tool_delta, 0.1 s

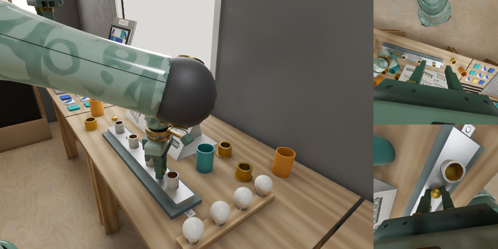R -64 452 546, 2 100 0, -21 1 -98, 25. L -356 104 660, 0 100 0, -65 0 76, 48. Base. Camera 1298, 1 48 88, 100 -2 0

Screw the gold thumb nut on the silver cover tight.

R500500501500499551475 L500500500 B500500500
